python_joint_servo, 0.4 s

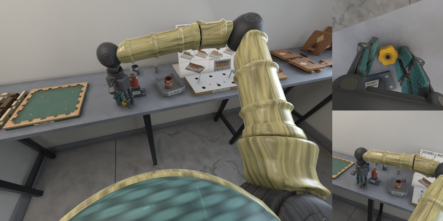R joints 111 25 79 111 107 82 -62, 616 62 28, 0 0 -100, 56 83 0, 45. Torso joints 466. Camera 127 -21 453, 65 -17 -74, -26 -97 0
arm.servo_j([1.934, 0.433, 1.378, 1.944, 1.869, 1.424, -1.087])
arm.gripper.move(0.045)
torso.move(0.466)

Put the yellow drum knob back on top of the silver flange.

arm.servo_j([1.940, 0.433, 1.382, 1.941, 1.877, 1.429, -1.090])
arm.gripper.move(0.032)
